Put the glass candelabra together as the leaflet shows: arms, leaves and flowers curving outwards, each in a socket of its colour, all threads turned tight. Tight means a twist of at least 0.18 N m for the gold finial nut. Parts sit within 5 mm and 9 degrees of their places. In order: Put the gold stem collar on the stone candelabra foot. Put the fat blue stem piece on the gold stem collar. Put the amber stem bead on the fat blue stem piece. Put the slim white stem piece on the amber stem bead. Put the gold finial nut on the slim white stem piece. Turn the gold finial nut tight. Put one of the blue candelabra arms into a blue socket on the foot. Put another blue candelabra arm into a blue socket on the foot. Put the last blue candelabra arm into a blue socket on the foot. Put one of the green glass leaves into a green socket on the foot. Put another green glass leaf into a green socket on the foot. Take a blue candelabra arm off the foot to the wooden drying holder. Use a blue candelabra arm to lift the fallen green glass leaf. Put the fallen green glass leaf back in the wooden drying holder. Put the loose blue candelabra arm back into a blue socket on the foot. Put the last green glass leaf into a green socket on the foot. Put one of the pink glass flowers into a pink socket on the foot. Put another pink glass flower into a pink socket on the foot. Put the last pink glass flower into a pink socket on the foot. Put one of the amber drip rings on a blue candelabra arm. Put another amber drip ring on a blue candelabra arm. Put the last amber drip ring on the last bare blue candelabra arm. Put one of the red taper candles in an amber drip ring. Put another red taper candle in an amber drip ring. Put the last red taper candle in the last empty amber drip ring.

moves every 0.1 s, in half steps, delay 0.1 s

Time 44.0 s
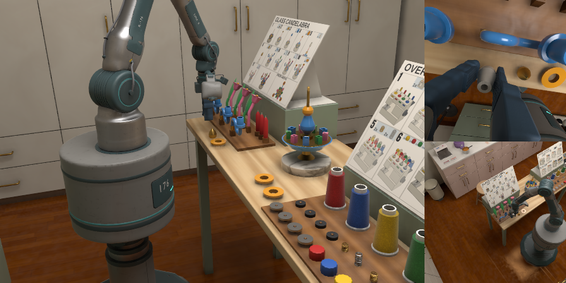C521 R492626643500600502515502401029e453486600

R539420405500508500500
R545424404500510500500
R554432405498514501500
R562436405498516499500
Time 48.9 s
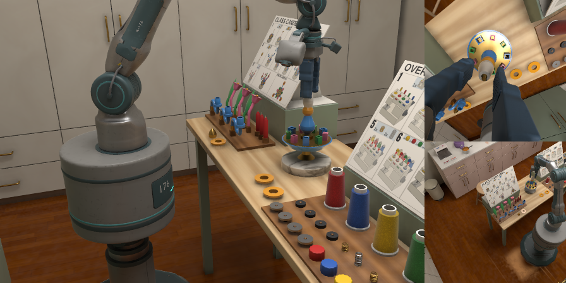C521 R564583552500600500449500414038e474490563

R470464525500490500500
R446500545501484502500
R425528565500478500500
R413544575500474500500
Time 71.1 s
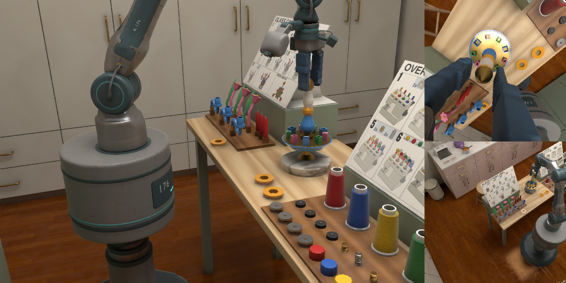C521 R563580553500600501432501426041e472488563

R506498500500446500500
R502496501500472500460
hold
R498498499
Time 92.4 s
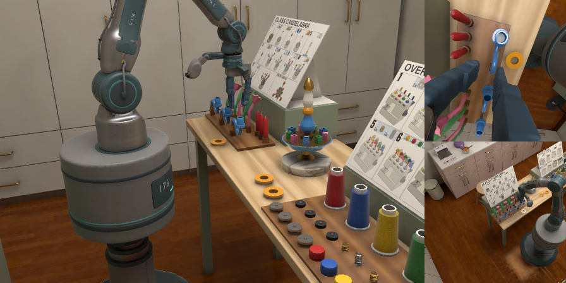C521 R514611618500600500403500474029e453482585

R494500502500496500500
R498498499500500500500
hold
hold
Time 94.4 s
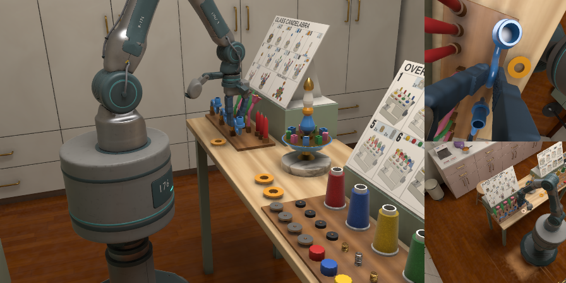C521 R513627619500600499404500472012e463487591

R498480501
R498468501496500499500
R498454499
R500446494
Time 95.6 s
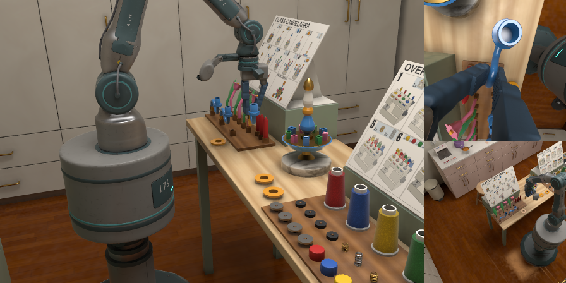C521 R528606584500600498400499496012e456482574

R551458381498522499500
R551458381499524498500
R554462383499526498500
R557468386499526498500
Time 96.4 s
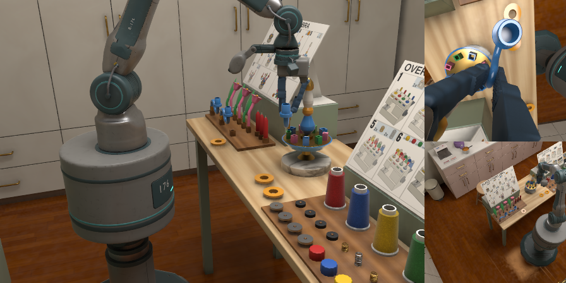C521 R551597544499600497403499524012e469487561

R521506494
hold
R498498501498500499500
hold
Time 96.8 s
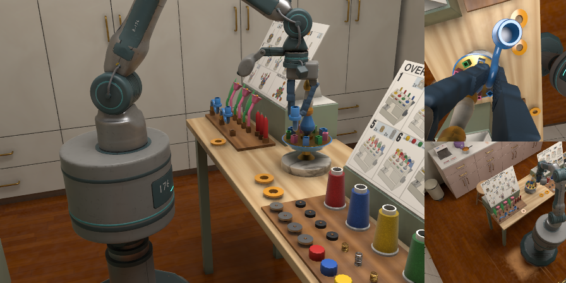C521 R554598543499600496403501524012e471488561

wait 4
R498498501
hold
hold
R513500488502500501500
R528502475
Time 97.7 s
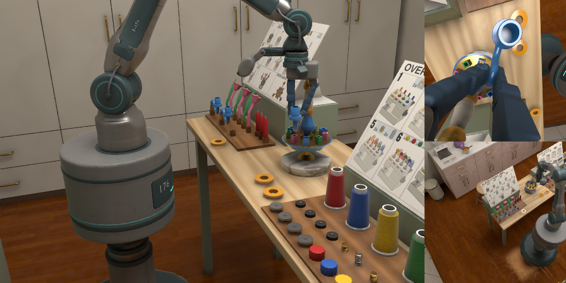C521 R554598543499600495403501524012e473489560

R532508472503500503500
R520510482
R509510493
R501510498
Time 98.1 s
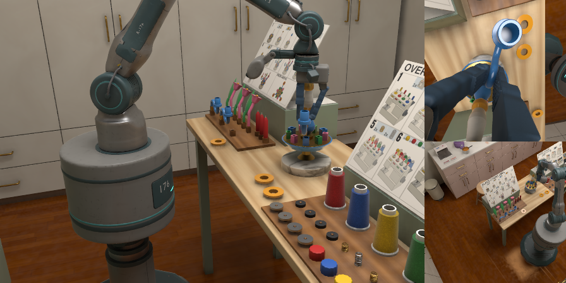C521 R560600539497600497403498524012e478493558

R498514501
R498520501
R499528502
R499534502
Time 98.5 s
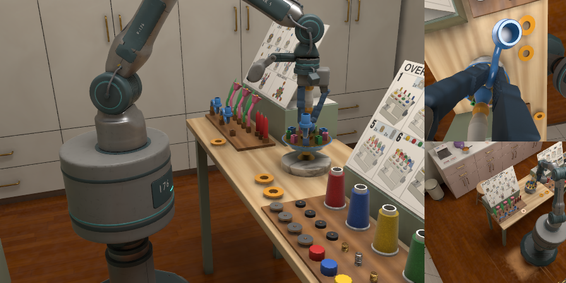C521 R560603538498600497403499525012e480494557

R499514502
hold
hold
R499498502500500500510
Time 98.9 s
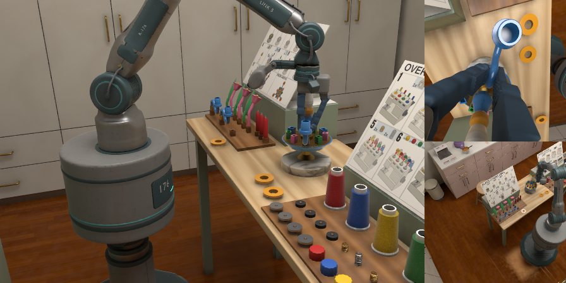C521 R560606538498600496403499525012e481494557

hold
hold
hold
R496492499
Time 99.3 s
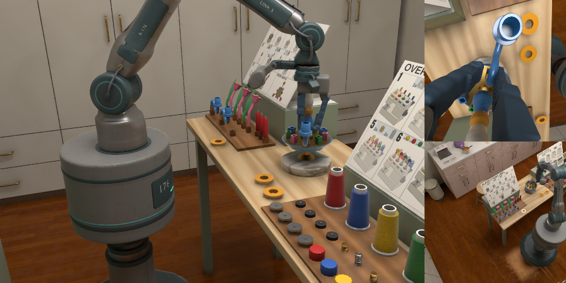C521 R560606539498600496403499524022e481494558

R492482500
R492462500
R494438502
R492432502
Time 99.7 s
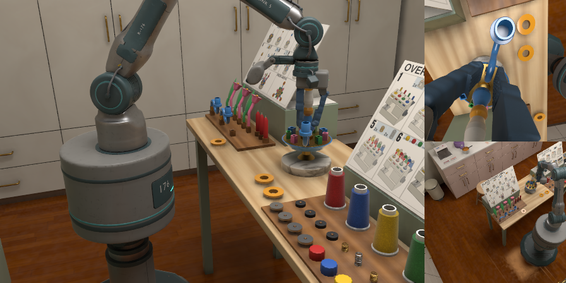C521 R559602539498600496403499525022e479493558

R485440506502502499500
R462464519
R434488538504504499500
R416506562
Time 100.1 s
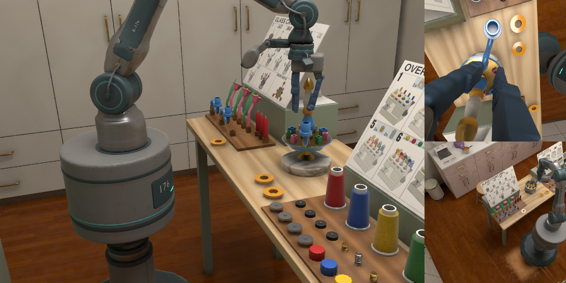C521 R552592543498600498403499526022e469487560

R412516579503500497500
R421520594501494498500
R430520605502490499500
R441516613502486501507
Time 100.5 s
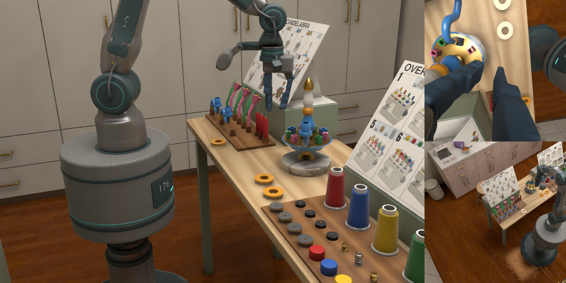C521 R536596561500600499403501523022e456481567

R450514616502484501500
R455512617502482501500
R460512620502480501500
R462512621502478501500
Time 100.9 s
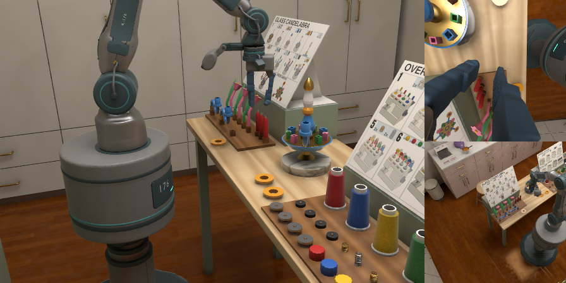C521 R527599585500600499401500511029e450480573

R462512621502478499500
R460514620502480499500
R457514618502480501500
R457516618502480501500
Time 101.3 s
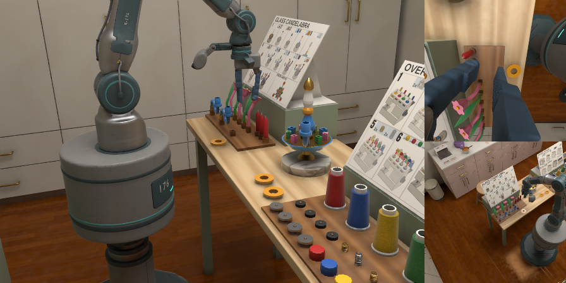C521 R519602609500600499400500497029e450480580

R455518619502480501500
R453520618502480501500
R453524618502480501500
R457524610502482499500
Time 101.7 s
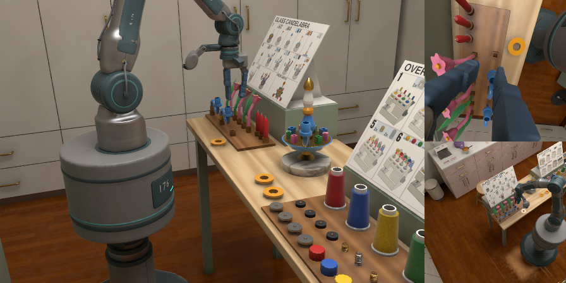C521 R510607633500600499401500483029e451482589

R464522598502482499500
R472518575504484501500
R480514554504488501500
R489508532
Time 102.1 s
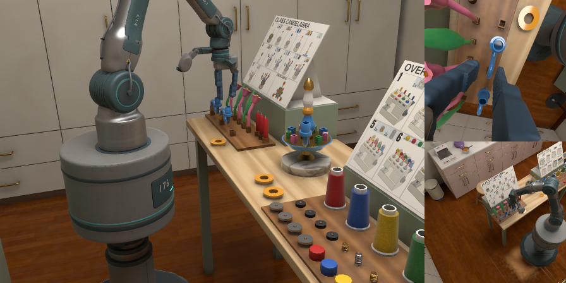C521 R504611649500600499404500473029e453485598

hold
hold
hold
hold
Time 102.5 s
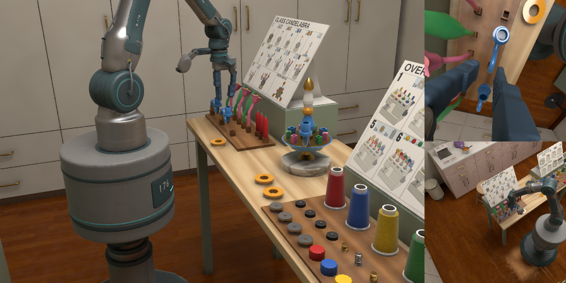C521 R504612651500600500404500472029e453485599

R498512501500500500494
R496528499
R496546499
R496552499
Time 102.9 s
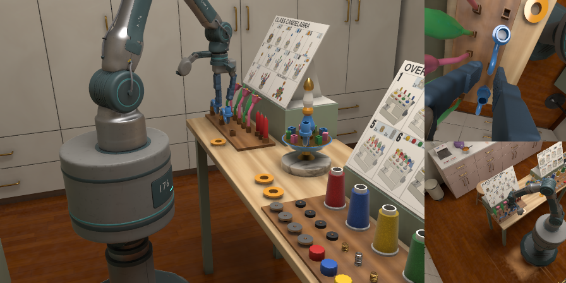C521 R504617651500600500404500472023e456487601

R496548499
R498536499
R500524500
R500518500
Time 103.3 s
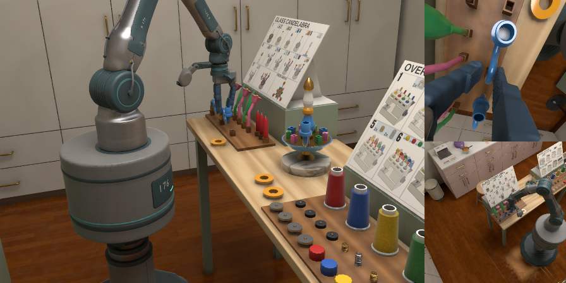C521 R504626651500600500404500472023e460490606

R500510500
R498502499500500500483
hold
R498498499
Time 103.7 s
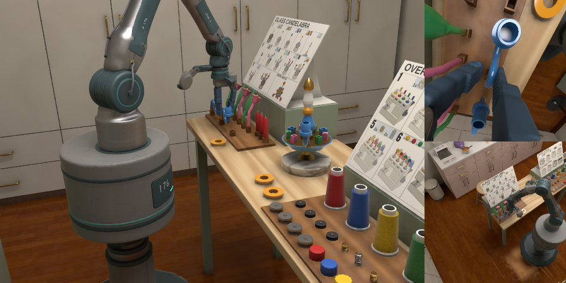C521 R504627651500600500404500472021e460491606

hold
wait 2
R498498499
R491498496
R484498494
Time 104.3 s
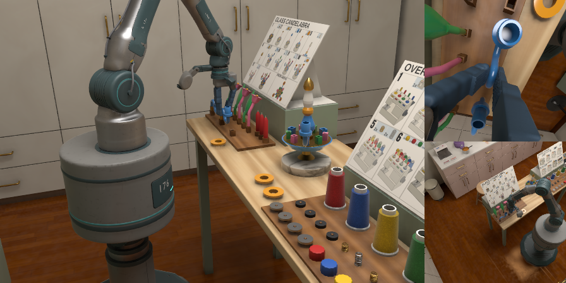C521 R504627651500600500404500472012e460491606

R474498491
R468498489
R468498490
R473498491
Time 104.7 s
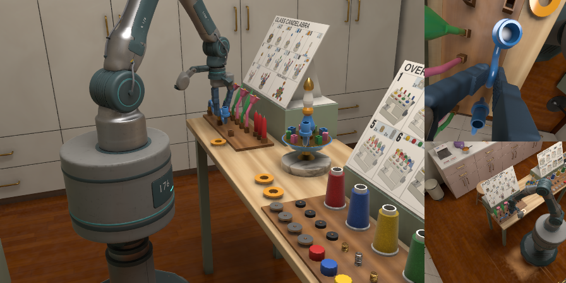C521 R500627650501600500404501472012e458489605

R482496495496500501500
R491492498494500500500
R498484501493500498500
R498476501494500500500
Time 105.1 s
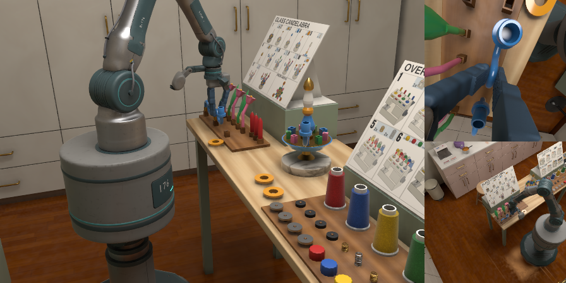C521 R498627650500600497404500472012e456489606

R498462501
R499452498498502501500
R506448484499514498500
R514450463499530498500
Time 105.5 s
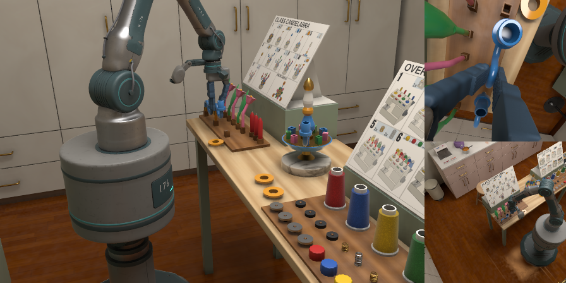C521 R498619650500600495404499473012e453486602

R529456433500554500500
R541458411499572502500
R548462399499584502500
R552464398496588501500
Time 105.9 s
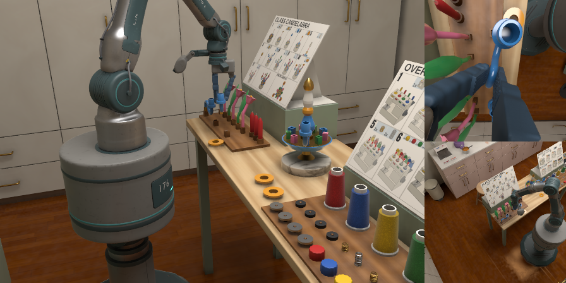C521 R505611635497600496401498514012e452483591

R556466399496590499500
R561464399498590499500
R565466400498590501500
R568466403500588500500
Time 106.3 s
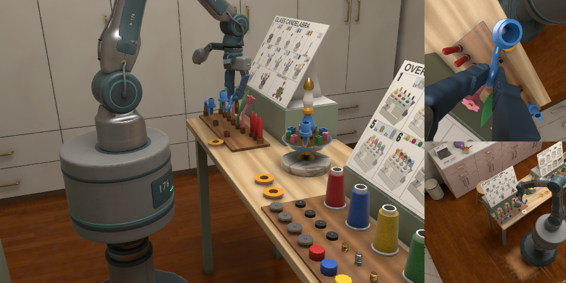C521 R516604615494600498428497570012e453482582

R572468404500588500500
R574470404500590500500
R576472403502590501500
R578476403504588501500
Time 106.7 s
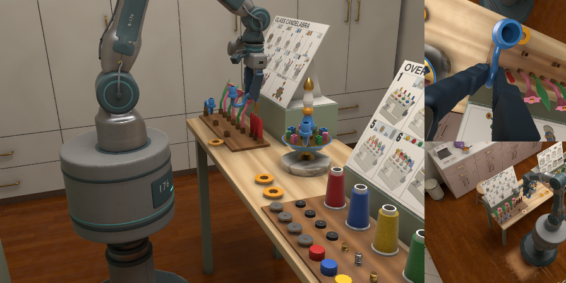C521 R531598595493600504484495599012e459483575

R578478403504588499500
R580482408501586498500
R577486422497578497500
R572492440492566500500
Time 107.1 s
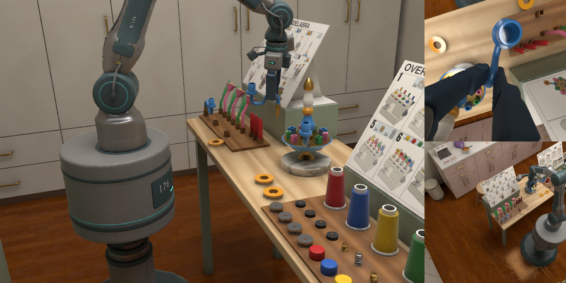C521 R545594578496599510537492593012e464485570

R558498464488548501500
R541502484487530504500
R520500498492514502500
R506498500
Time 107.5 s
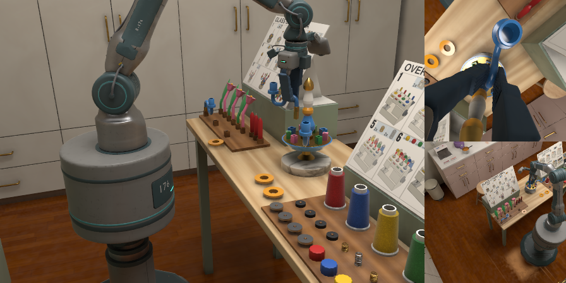C521 R558594570497600504569499573012e474489568

R498498499499500498500
R498498499
hold
R492504500
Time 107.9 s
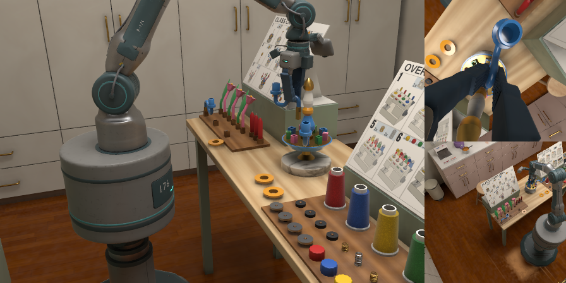C521 R559594570497600504569499572012e474489568

R478516502501502498500
R470524504503502495500
R476524503
R485520500501500498500
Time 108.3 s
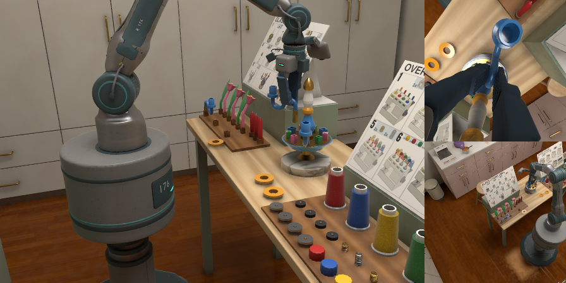C521 R556597570499600505570497572012e472488568

R494516500
R496514501
R498518501
R498522499
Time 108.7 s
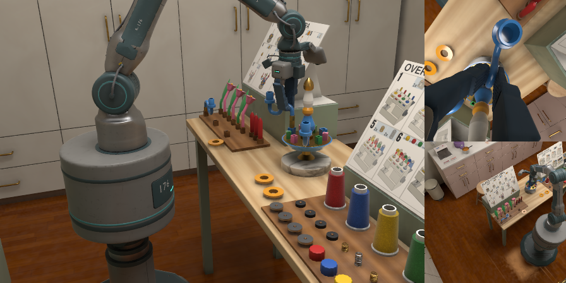C521 R554602571500600505570496572012e473489568

R498522499
R498516499
hold
hold
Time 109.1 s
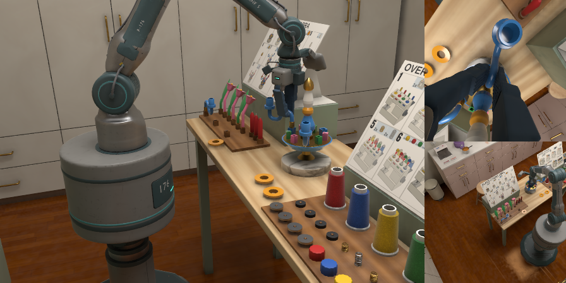C521 R554606571500600505570496572012e474490568

R498498499500500500510
hold
hold
hold
R498496501
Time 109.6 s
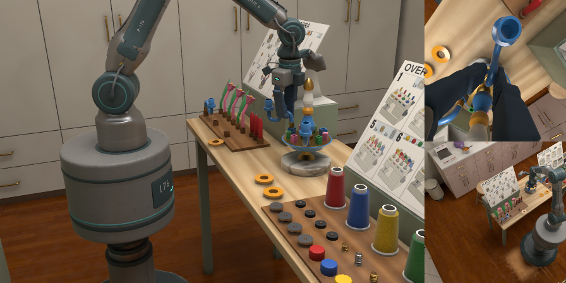C521 R554606571500600505570496572022e474490568

R501488502
R503474503
R501448502
R497430503
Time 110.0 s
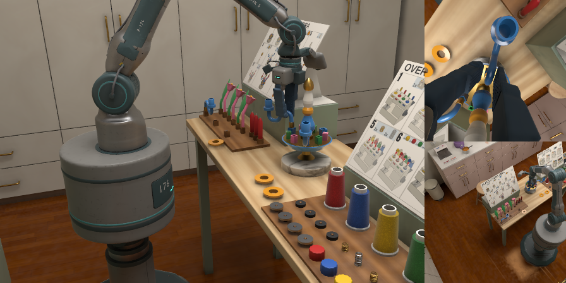C521 R555604571500600505570496572022e474489568

R488426508499494498500
R474438518501482498500
R446456543504462499500
R424472568504444499500
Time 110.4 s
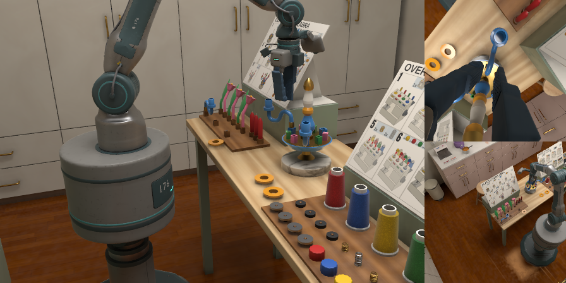C521 R551590574501600505564495577022e463484570

R415490587504432499500
R415502595504428499500
R423512601502426499500
R428516604500426500507
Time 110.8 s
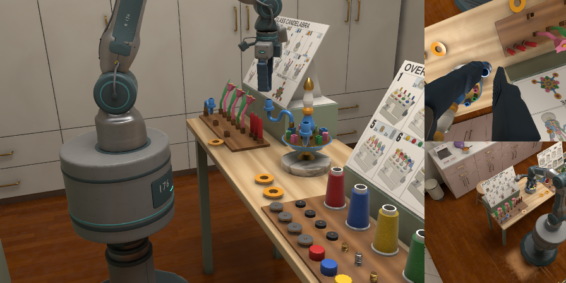C521 R537588589499600507528493596022e454481573

R433522609498426501500
R435526608498428501500
R438528609500428500500
R440526609500428500500
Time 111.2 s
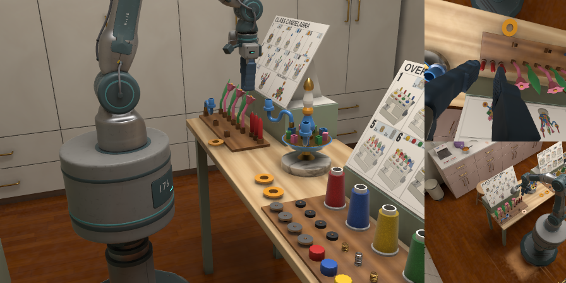C521 R522593614497600503471496595029e449480580

R440526609500428500500
R440528611499428498500
R440526611501428498500
R438526609502428499500
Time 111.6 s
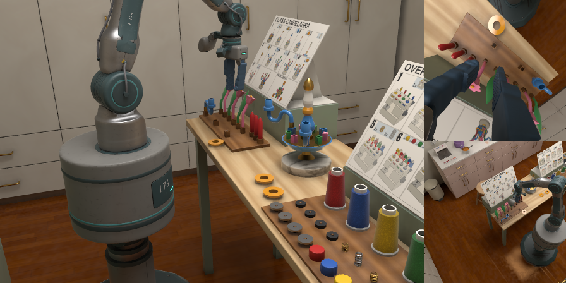C521 R512598633497600500432498574029e449481587

R438524609502426499500
R436526610502426499500
R438526611502426499500
R442528608502426499500
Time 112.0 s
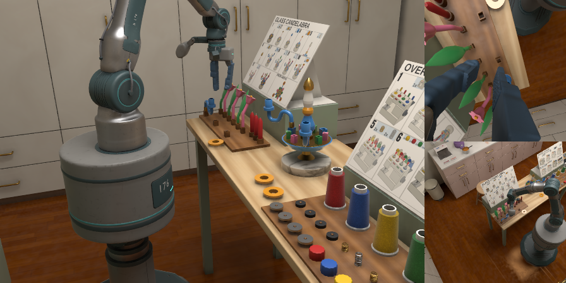C521 R498604658499600499403499524029e449485601

R452528599502432501500
R460526586504442501500
R473520566504458501500
R484514544502472499500
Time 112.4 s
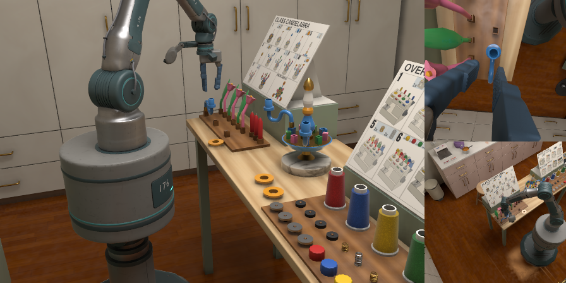C521 R490609675500600499401499484029e450489611

R492508521502486499500
hold
hold
hold
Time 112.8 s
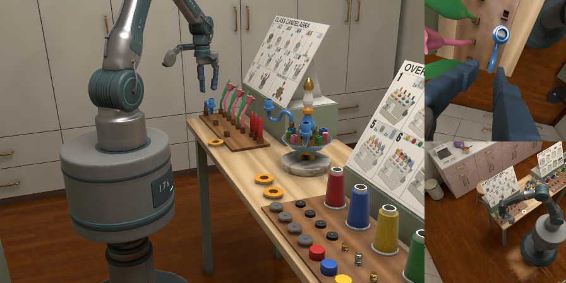C521 R488612682500600500404500471029e450491615

hold
R498512499500500500494
R498528499
R498546499
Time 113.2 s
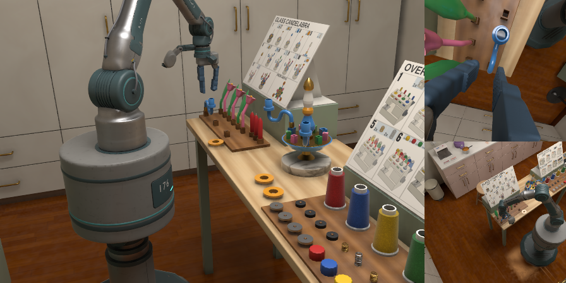C521 R488615681500600500404500471029e451492616

R498552501
R498548501
R499536498
R499524498
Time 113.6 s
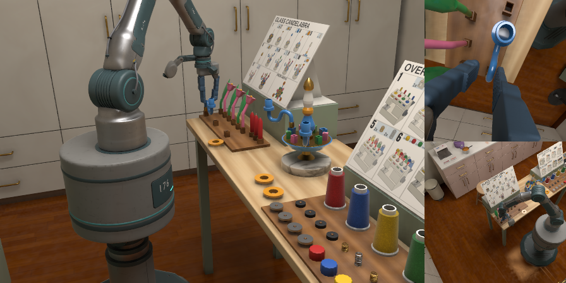C521 R488624682500600500404500471023e453496621

R499518498
R500510500
R499504498500500500483
hold
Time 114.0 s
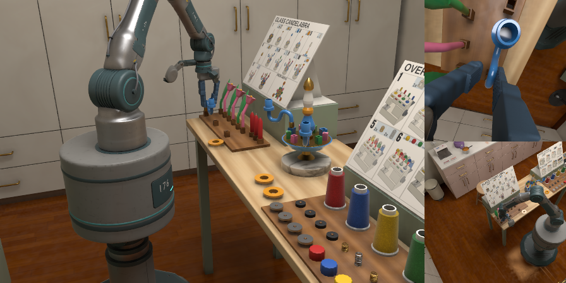C521 R488627682500600500404500471012e454497622

R498498499
hold
hold
R498494501498500499500
R498492501493500498500
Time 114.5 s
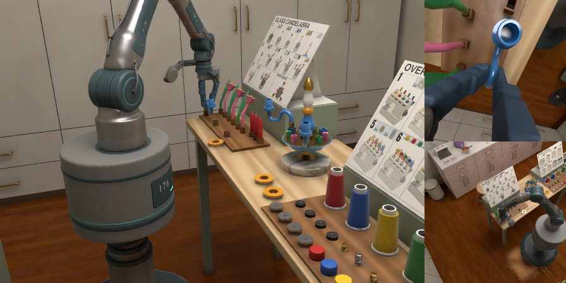C521 R488627682500600499404500471012e454497622

R498482501493500498500
R498472501495498497500
R498456501
R499448496498504501500
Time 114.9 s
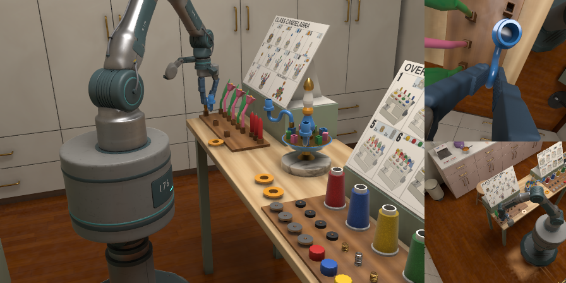C521 R488622682501600496405500470012e453496621

R508446479498522501500
R516450456498544501500
R526454432500568500500
R533456418498582501500
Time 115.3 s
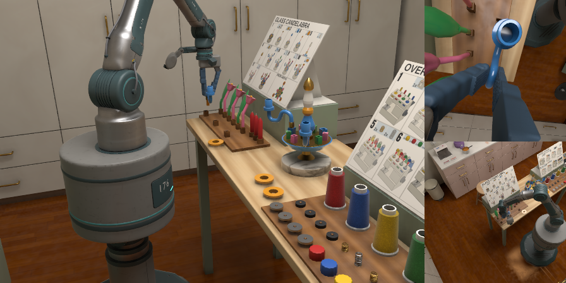C521 R491613675499600495400499498012e452491613

R537456412498590501500
R537458412498590501500
R537460410498592501500
R539460412499590502500
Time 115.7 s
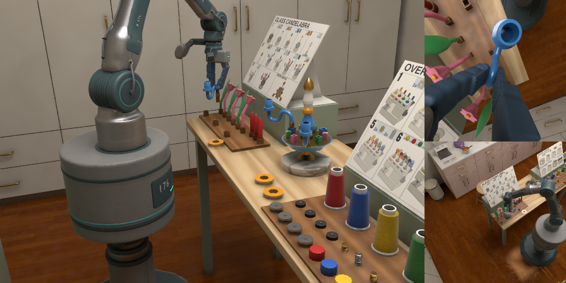C521 R499605657495600497419498558012e451485600

R542458413499590502500
R542458413500590500500
R544460413500592500500
R546460414500590500500
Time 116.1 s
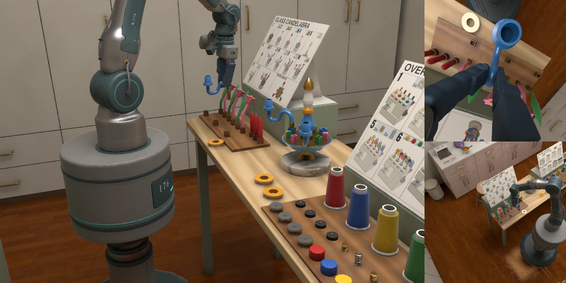C521 R508597639492600502470495595012e450482588

R550460415500590500500
R553460416500590500500
R557462417499590498500
R562464418499590498500
